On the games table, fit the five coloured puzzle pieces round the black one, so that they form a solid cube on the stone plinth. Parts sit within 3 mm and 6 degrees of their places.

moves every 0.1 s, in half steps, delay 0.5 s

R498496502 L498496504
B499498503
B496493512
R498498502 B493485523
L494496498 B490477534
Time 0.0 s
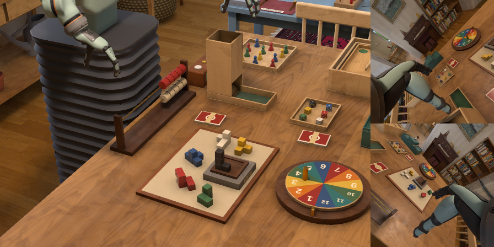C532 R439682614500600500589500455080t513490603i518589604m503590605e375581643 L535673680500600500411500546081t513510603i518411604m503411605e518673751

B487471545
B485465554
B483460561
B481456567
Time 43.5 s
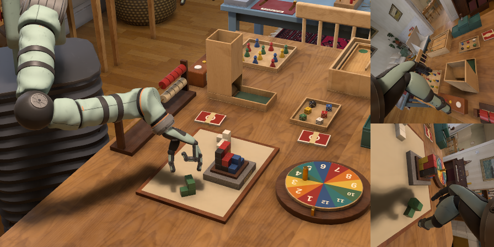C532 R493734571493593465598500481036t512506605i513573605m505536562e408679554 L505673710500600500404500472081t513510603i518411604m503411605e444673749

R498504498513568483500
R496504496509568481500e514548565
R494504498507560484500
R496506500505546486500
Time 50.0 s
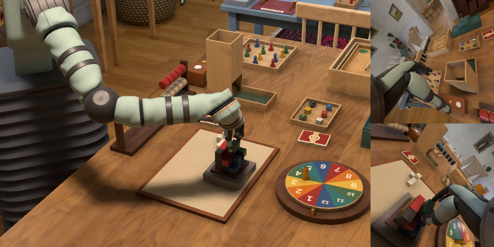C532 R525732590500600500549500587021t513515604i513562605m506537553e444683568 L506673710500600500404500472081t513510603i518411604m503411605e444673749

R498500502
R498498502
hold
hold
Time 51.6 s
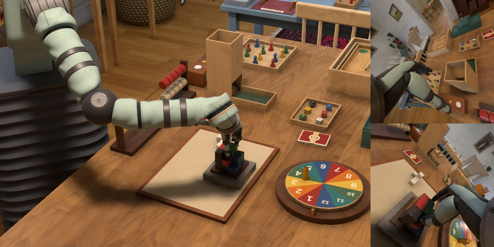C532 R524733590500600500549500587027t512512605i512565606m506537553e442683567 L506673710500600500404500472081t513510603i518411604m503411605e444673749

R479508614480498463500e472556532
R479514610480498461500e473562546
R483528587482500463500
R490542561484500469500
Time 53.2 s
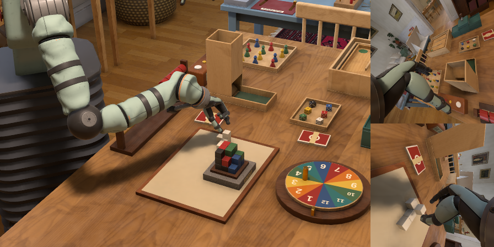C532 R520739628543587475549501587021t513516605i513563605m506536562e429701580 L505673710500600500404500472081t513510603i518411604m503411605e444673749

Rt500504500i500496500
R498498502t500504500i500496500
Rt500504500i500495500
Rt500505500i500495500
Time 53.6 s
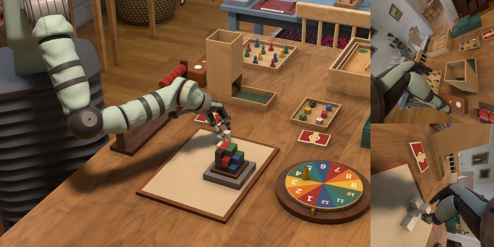C532 R522745627544587475549500587014t513520605i513559605m506536562e429702581 L506673710500600500404500472081t513510603i518411604m503411605e444673749

Rt500503499i500497499
Rt500509497i501492497m500500498
Rt501515495i502486495m500500497
Rt502516495i503485495
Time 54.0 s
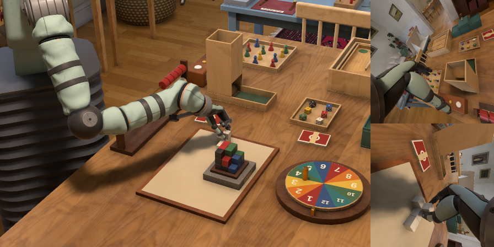C532 R522745627544586475549500587009t513524605i513555605m506536562e429702581 L505673710500600500404500472081t513510603i518411604m503411605e444673749

R498494500t502516495i503485495m500500497
R498478500m500500497
R496464496500502502500
R485468483504508508500m500500497
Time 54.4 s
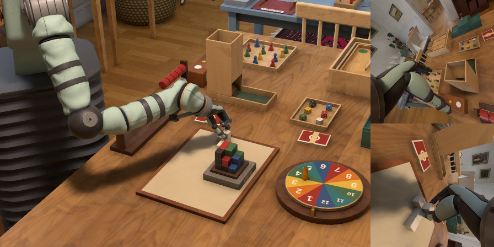C532 R522746627544586475549500587006t513526604i513553605m506537560e429702581 L506673710500600500404500472081t513510603i518411604m503411605e444673749

R474478470511516515500
R472486462520528527500
R473490458528538534500m500500498
R473494456532542536500e487496489
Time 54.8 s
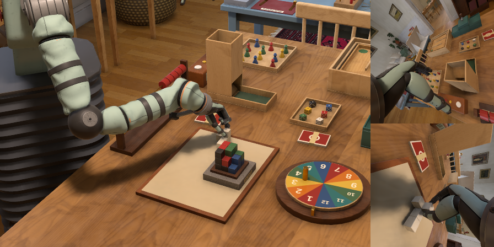C532 R521741626542587475550500586006t513526604i514553605m506537557e430701580 L506673710500600500404500472081t513510603i518411604m503411605e444673749

R471498456536542536500
R471498456542544533500m500501499
R471498456544544529500
R469502454546544525500
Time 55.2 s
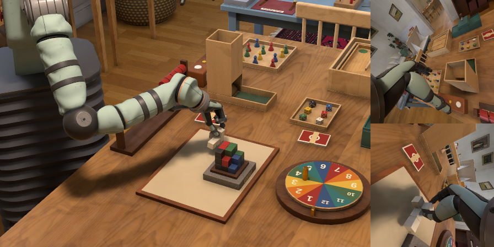C532 R515739617517597485569499572006t513526604i514553605m506537555e427699575 L505673710500600500404500472081t513510603i518411604m503411605e444673749

R467502454547544521500
R465502454549542515500e446508501
R465504454551542511500e443514512
R465506456551544507500e441516518
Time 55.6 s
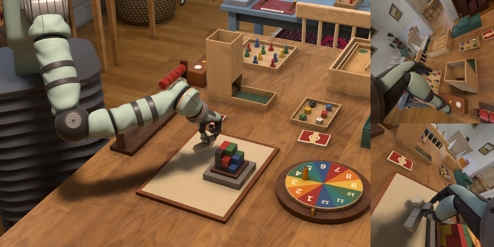C532 R508740608492598516589500545006t513526604i514553605m506537553e421698572 L506673710500600500404500472081t513510603i518411604m503411605e444673749

R463508456550544503500e441520524
R461510456550542499500e442522534
R461510458548540495500e450522539
R463510460536530494500e462516534
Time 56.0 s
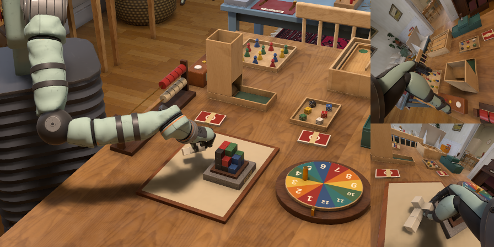C532 R501740600492586551599499516006t513526604i514553605m506538553e409699571 L505673710500600500404500472081t513510603i518411604m503411605e444673749

R466512464522520495500e477512523
R476520475512510497500e493508514
R487524487e507508510
R494514494t503516495i501485495m500500499
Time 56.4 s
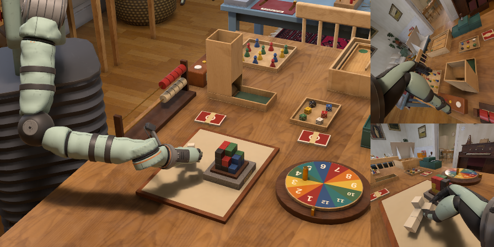C532 R494742590514559579599499483006t513526604i514553605m506538553e396703578 L505673710500600500404500472081t513510603i518411604m503411605e444673749

hold
hold
R498496502
hold
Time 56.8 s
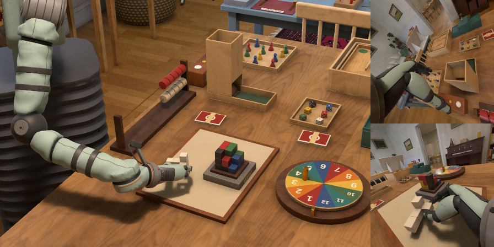C532 R489747584523550584597499474006t513526604i514553605m506538553e393705582 L505673710500600500404500472081t513510603i518411604m503411605e444673749

hold
hold
R500498502
hold
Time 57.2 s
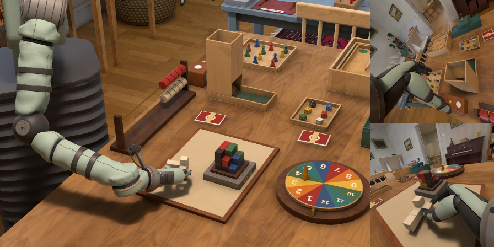C532 R489747584523550584597499474006t514527604i513553605m506538552e393705582 L505673710500600500404500472081t513510603i518411604m503411605e444673749

hold
hold
R498502500500496496500
R500506502499494490500
R500508502
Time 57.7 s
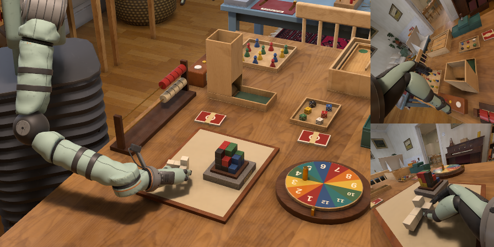C532 R489747584523550583597499474006t514527604i513553605m506538552e394705582 L505673710500600500404500472081t513510603i518411604m503411605e444673749

R498508502t501515495
R498506502
R498504500
hold
hold
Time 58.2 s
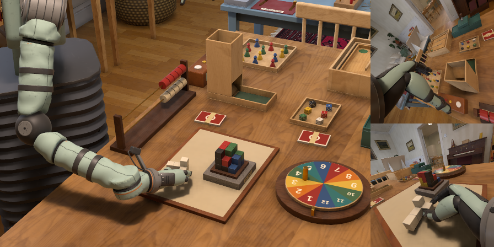C532 R490749584523549584597495477006t514527604i513553605m506538552e396706583 L506673710500600500404500472081t513510603i518411604m503411605e444673749

hold
R498498502t500508498i501492498
Rt501500500i500499500
Rt500499500i500501500
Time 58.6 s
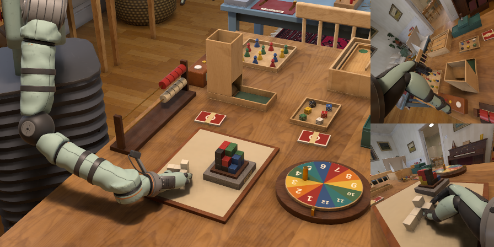C532 R490751584523549584597495477006t514527604i513553605m506538552e397707584 L505673710500600500404500472081t513510603i518411604m503411605e444673749

Rt500498500i500501500
Rt500498500i500502500
R498492500t500498500i500503500
R496480492t499494500i500506500m500499504
R493470486i500504500m500499505
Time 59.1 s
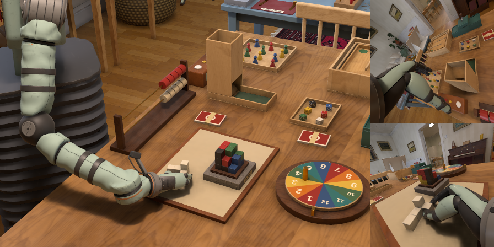C532 R490751584523549584597495477009t514524605i513555606m506538552e397707584 L505673710500600500404500472081t513510603i518411604m503411605e444673749

R495468490496496500500m500500505
R496470496490490501500t499499500m500500505
R498474504476478503500t499494500i500505500m500500505
R501480510462466504500t500489500i500511500
R501482512452458503500t500484500i500516500
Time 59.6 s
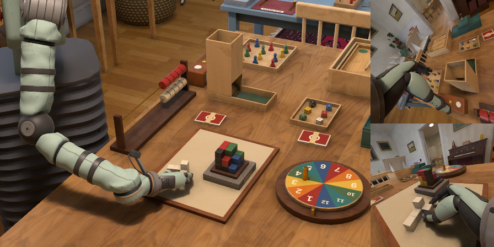C532 R489749583523549584597495477014t513521605i513559606m506537554e395706582 L506673710500600500404500472081t513510603i518411604m503411605e444673749

R501482514448454499500t500482500i500518500
R501484516449452493500m500500501
R499484516451450489500t500492499
R497484516453450485500
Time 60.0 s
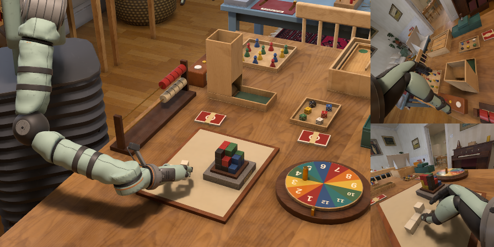C532 R489744583511561578599495490021t512516605i512563606m506536561e396701575 L505673710500600500404500472081t513510603i518411604m503411605e444673749

R497486518455448481500
R497488518461446478500e514496495
R497488516464444476500e512500499
R495490516470442474500
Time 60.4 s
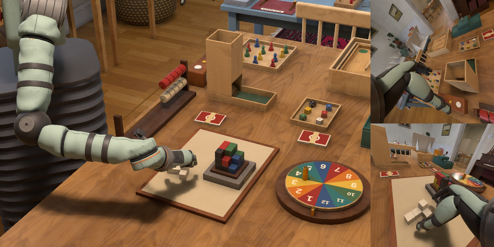C532 R489742585490587549596495527049t512497605i512582606m506537562e401695567 L506673710500600500404500472081t513510603i518411604m503411605e444673749

R493490514476440473500
R495490514485438477500
R495490514491436481500
R495492510495432486500e536490492
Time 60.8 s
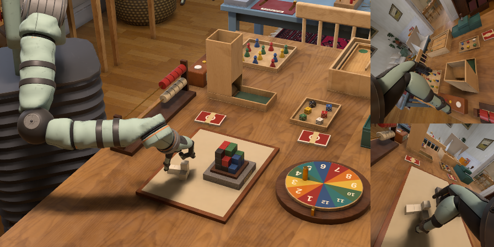C532 R488740587492599513576497565051t513496604i512583606m506537562e403693565 L505673710500600500404500472081t513510603i518411604m503411605e444673749

R497492510498430494500e554486491
R499492512498430506500e571476488
R501490512497432514500
R501490514495434520500
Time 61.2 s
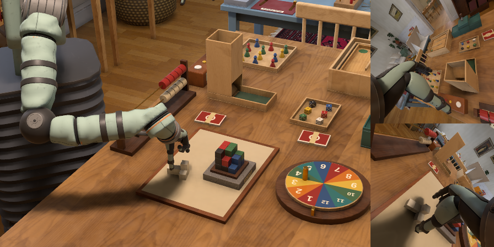C532 R488738590512599497531499595051t513496604i512583606m506537562e406692564 L505673710500600500404500472081t513510603i518411604m503411605e444673749

R501490514490436527500
R501490514484440529500
R501492516478442531500
R499494518472444530500
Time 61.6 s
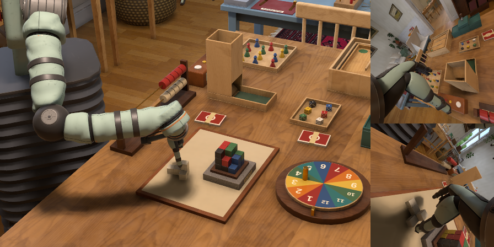C532 R488737592511599502484500599051t513496604i512583606m506537562e421687561 L505673710500600500404500472081t513510603i518411604m503411605e444673749

R499496518468444528500
R497500518464444526500e583474553
R495504514461448522500e580470557
R495506508463456516500e563472552
